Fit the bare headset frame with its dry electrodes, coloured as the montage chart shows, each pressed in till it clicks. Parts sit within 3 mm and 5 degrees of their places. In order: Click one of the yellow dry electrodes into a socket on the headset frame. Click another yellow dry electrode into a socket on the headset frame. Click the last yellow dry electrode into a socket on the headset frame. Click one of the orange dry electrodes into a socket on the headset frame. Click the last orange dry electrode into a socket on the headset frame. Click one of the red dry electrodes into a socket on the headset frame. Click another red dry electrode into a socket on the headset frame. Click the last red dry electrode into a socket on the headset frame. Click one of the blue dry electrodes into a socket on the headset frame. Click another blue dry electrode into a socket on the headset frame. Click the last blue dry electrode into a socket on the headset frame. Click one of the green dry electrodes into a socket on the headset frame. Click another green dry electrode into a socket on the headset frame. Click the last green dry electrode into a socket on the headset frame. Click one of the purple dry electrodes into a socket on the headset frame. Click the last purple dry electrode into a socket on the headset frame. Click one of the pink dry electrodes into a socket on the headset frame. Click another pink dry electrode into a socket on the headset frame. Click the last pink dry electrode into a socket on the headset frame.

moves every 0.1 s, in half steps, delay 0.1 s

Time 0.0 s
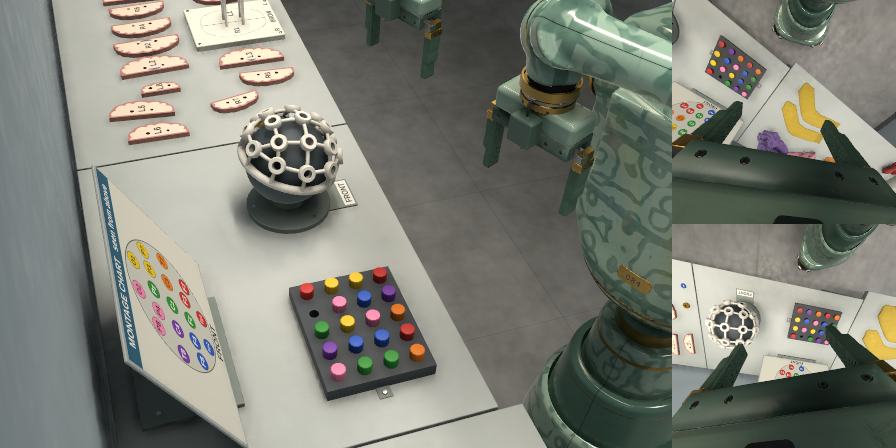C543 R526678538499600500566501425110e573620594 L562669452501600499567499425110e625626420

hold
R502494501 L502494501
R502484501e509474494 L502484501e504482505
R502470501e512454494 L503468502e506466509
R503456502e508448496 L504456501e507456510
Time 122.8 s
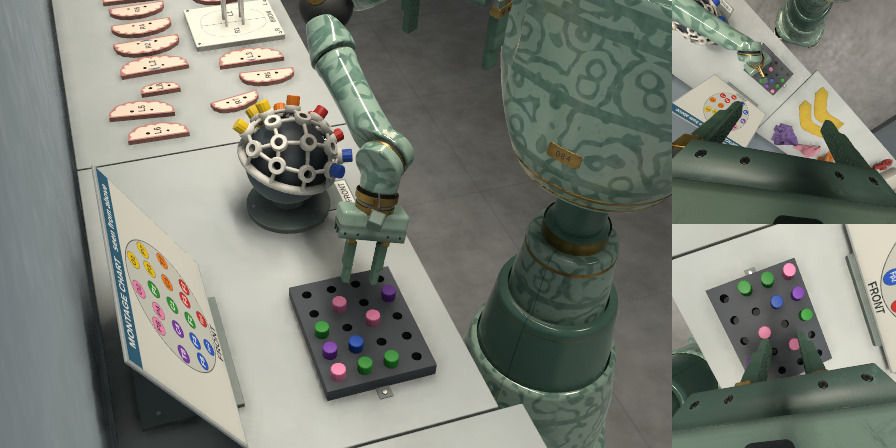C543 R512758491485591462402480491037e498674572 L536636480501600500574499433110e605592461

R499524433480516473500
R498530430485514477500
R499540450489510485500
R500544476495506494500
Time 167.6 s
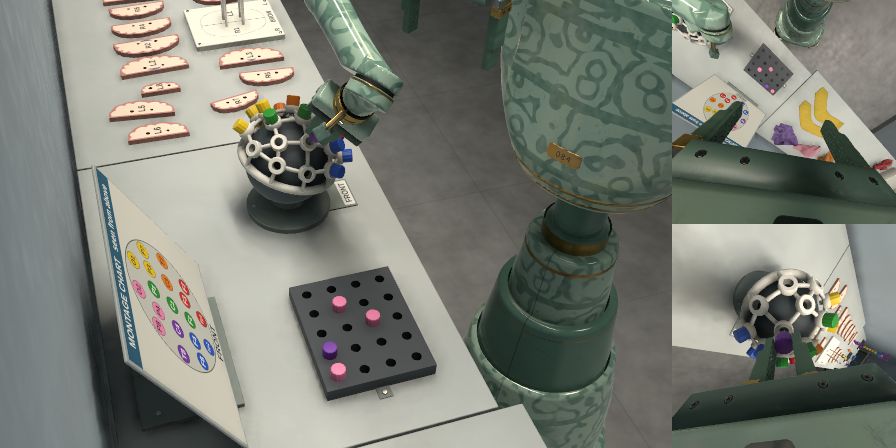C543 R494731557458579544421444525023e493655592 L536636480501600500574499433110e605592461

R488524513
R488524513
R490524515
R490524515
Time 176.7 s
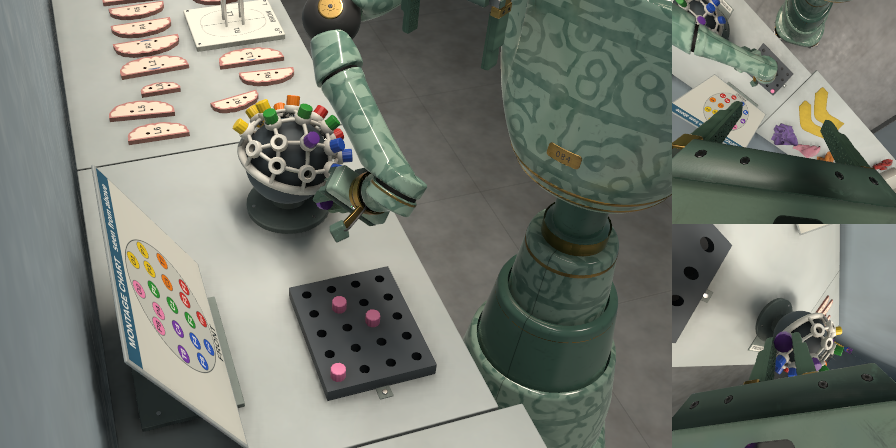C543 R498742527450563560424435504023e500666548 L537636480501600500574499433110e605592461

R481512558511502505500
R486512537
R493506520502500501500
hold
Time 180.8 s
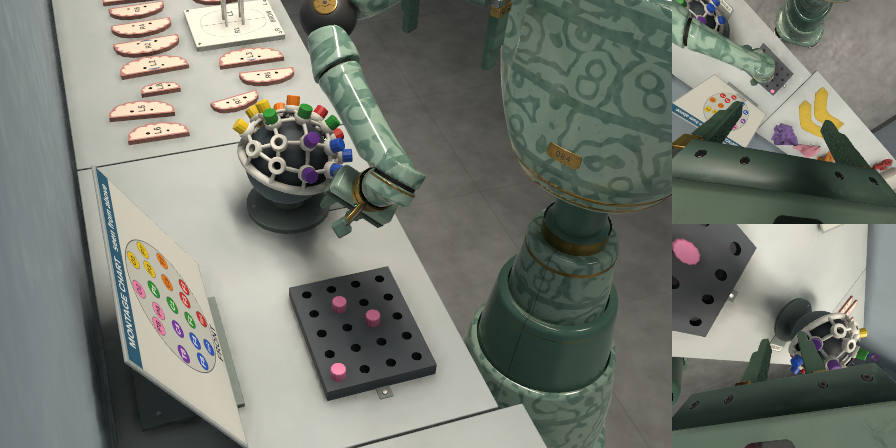C543 R504747522462579549417448520037e499668552 L536636480501600500574499433110e605592461

R533528437467504477500
R533530437466504478500
R531534439466504478500
R530536440467502477500
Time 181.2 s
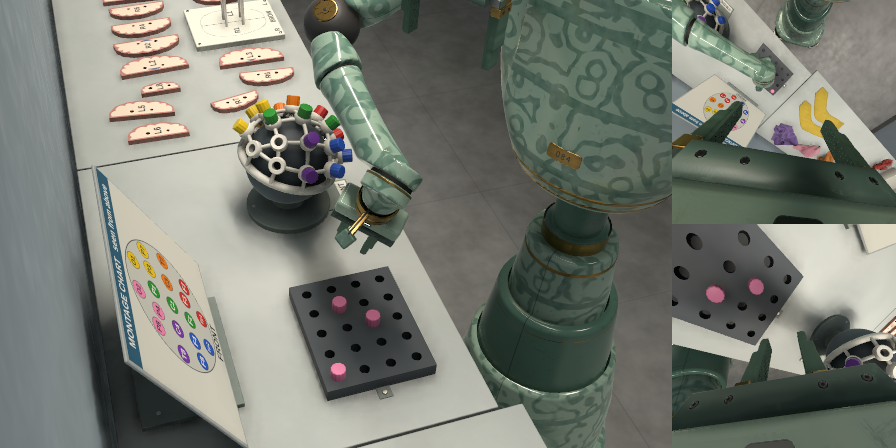C543 R511753508478593529411469533037e501673554 L536636480501600500574499433110e605592461

R531536439467502477500
R531542439467502477500
R530548440471500479500
R522552459480500486500
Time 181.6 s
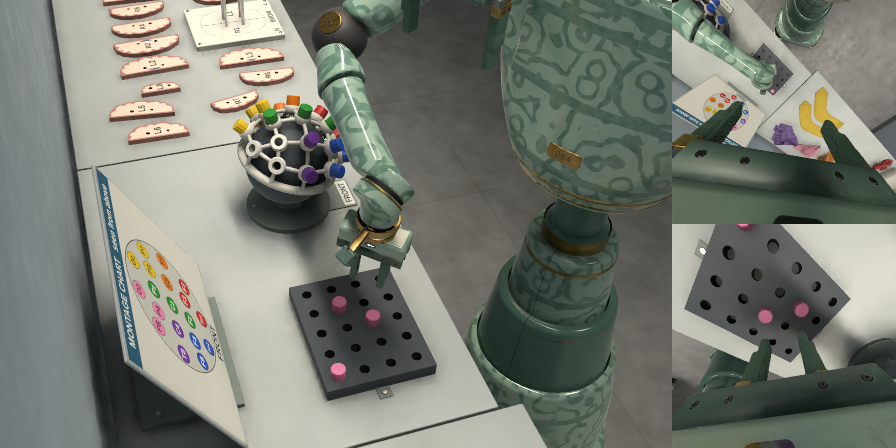C543 R517762495495600508408493539037e504679556 L536636480501600500574499433110e605592461

R512552479487500493500
R506538492
R501522498
hold
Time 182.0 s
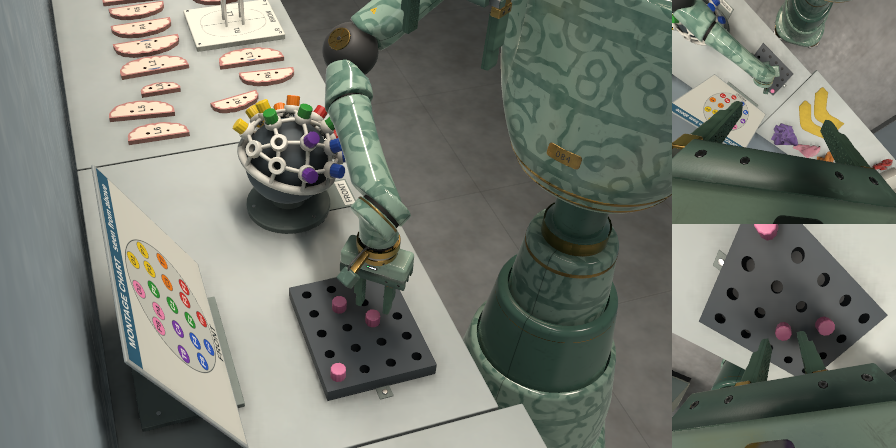C543 R519771490500600500408500539037e508685555 L536636479501600500574499433110e605592461

R500502500500500500500
hold
hold
hold
R500518500
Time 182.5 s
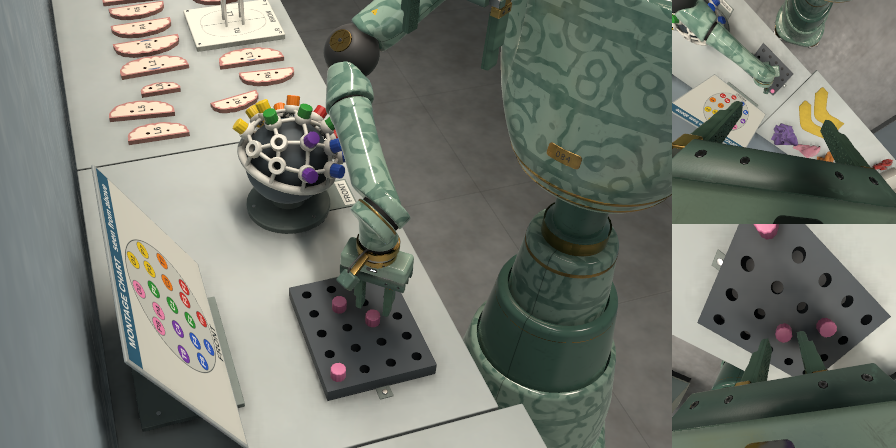C543 R519772490500600500408500539037e509686554 L536636480501600500574499433110e605592461

R500536500
R501536498
R502526501
R500514500
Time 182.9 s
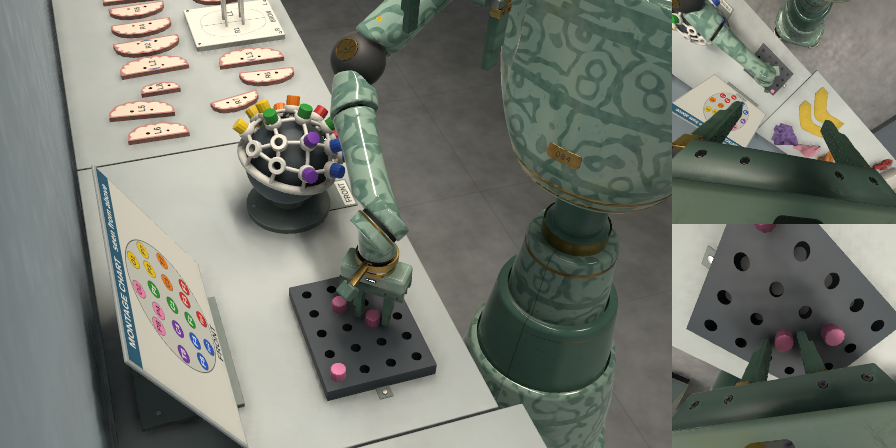C543 R519778489500600500408500539037e512688553 L536636479501600500574499433110e605592461

hold
hold
R502498501500500500475
hold
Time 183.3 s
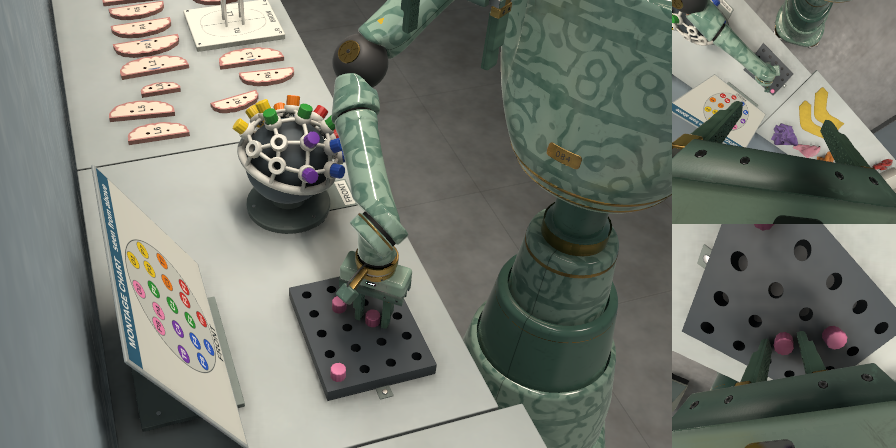C543 R519779490500600500408500539035e513689552 L536636480501600500574499433110e605592461

hold
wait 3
R500478500
R500452500
R497426505503502500500
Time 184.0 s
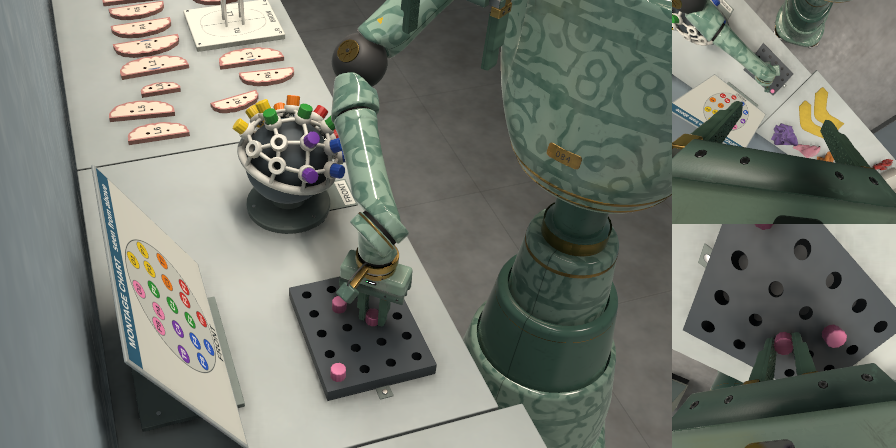C543 R519777490500600500408500539023e512688553 L536636479501600500574499433110e605592461

R492408514506506499500
R474410536511514498500
R457424557517520497500
R447432568522524496500
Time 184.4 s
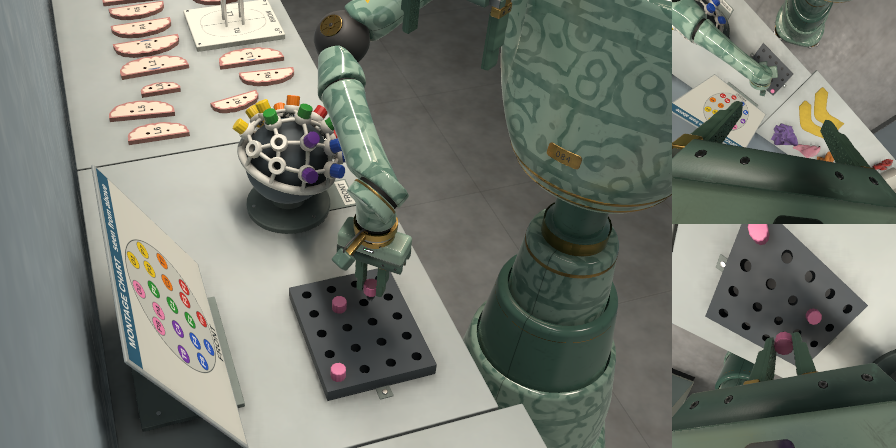C543 R517760493500600503410499543023e504680558 L537636479501600500574499433110e605592461

R443434573524528497500
R444436575524528500500
R443438577526528501500
R441442576526528501500
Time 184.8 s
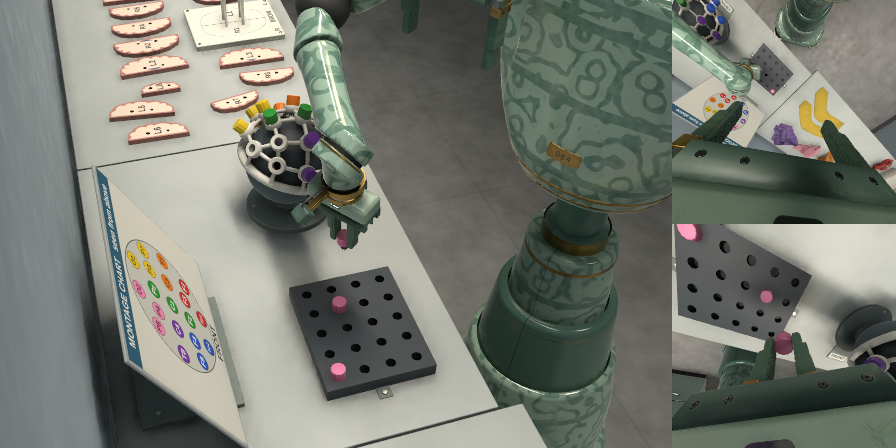C543 R505746508503598518420492559023e496669567 L536636480501600500574499433110e605592461

R441442576526526501500
R440444577527526504500
R439446579525526506500
R439448579525526506500
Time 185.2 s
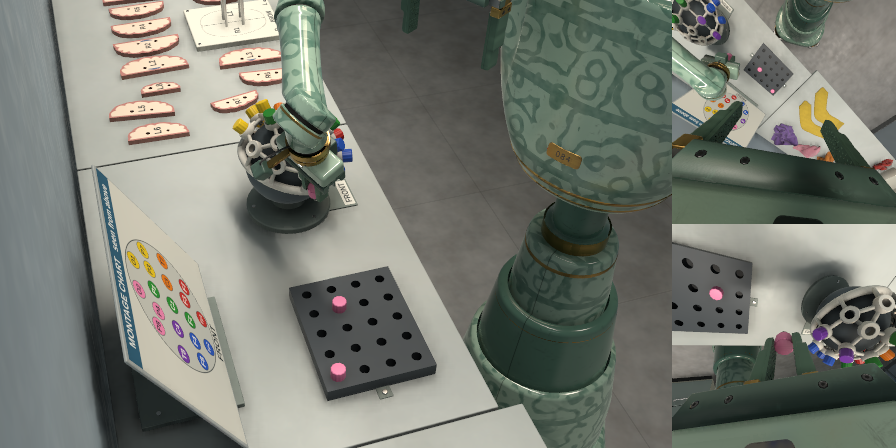C543 R492733525507594535433479571023e492659575 L536636480501600500574499433110e605592461

R439450579524524507500
R442462581521520508500
R450478580518516506500
R470506562512510504500
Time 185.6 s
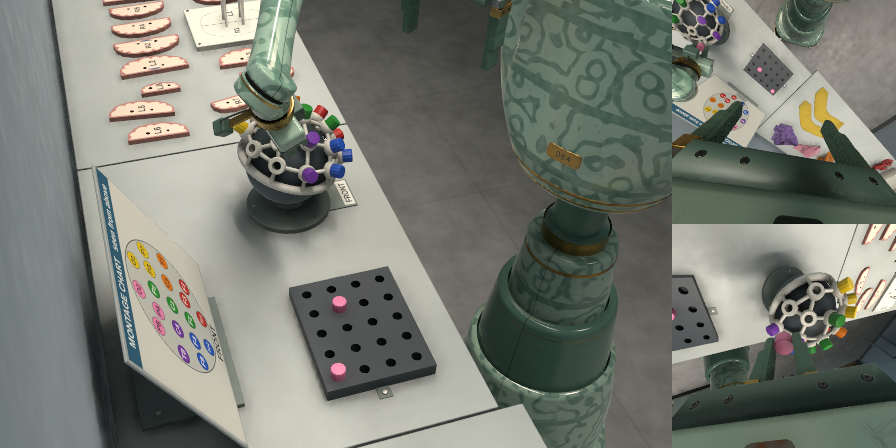C543 R480723542510587548448463577023e491652582 L536636479501600500574499433110e605592461

R493526541
R501526523
R503514510
R502506504
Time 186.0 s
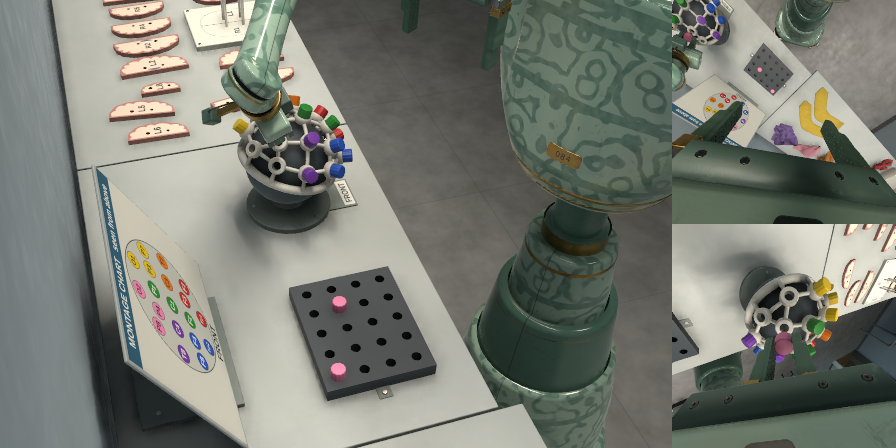C543 R476727552511585552451459577023e492653587 L536636480501600500574499433110e605592461

hold
hold
hold
hold
R501506506
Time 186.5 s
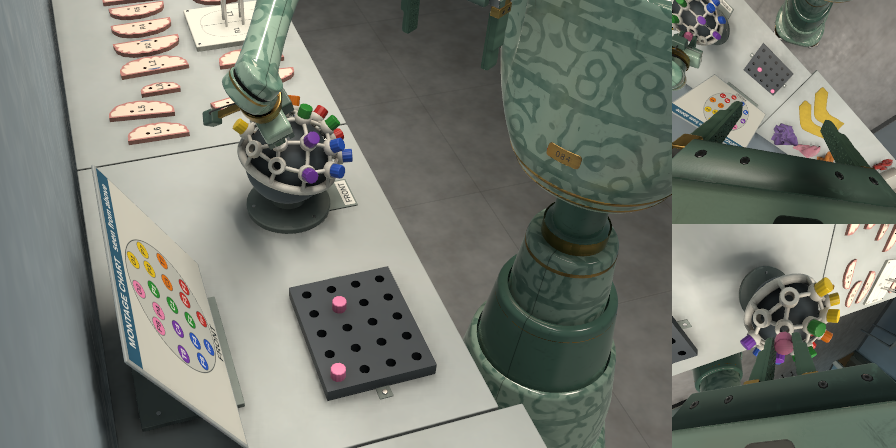C543 R476727553511585552452459577023e492653587 L536636480501600500574499433110e605592461

R502514511
R502520514
R504524515
R504526518
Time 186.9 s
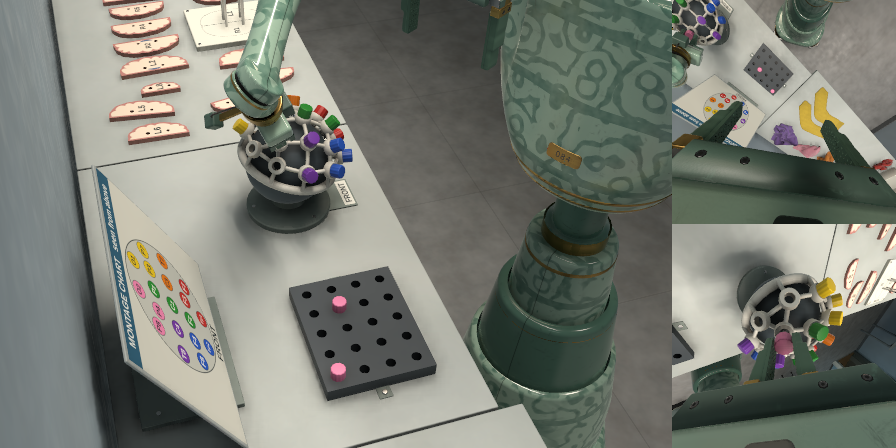C543 R476731555511585552451459577023e492655588 L536636480501600500574499433110e605592461

R504526518
R504524515
R506524516
R506526516
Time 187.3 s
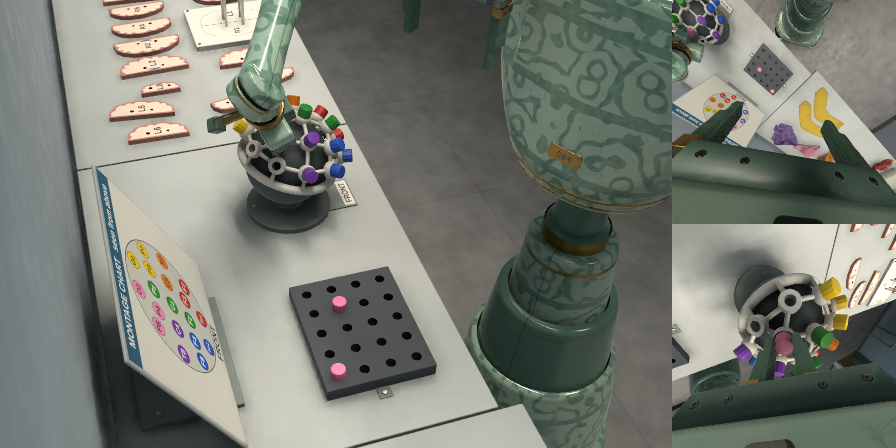C543 R477734557510585552452458577023e493656590 L537636479501600500574499433110e605592461

R504524515
R503514510500502497500
R502506504
R503504502
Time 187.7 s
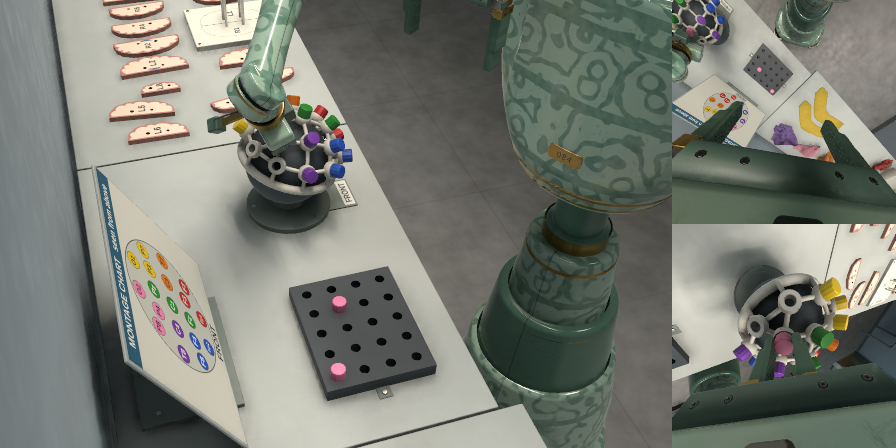C543 R477735557511585552452458577023e493656590 L537636479501600500574499433110e605592461

hold
hold
R503502502500502500510
R502500501500500500514
hold
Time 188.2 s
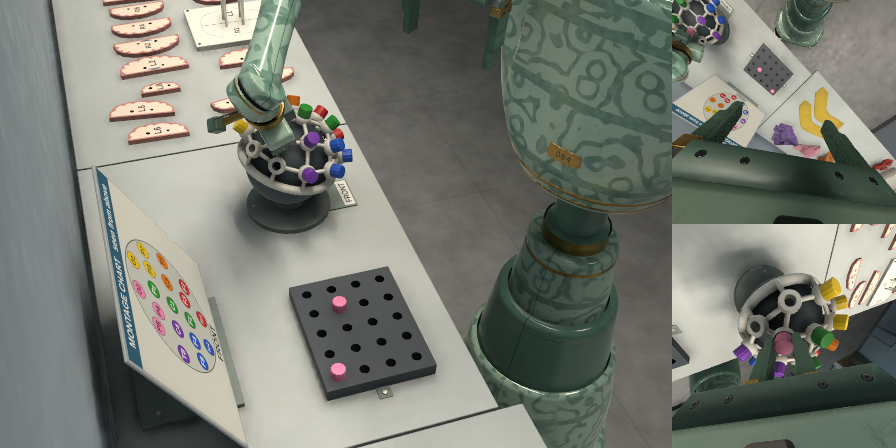C543 R477735557511585552452458577033e493657590 L537636479501600500574499433110e605592461

R500494497
R498480489
R499468477
R507462453495502504500
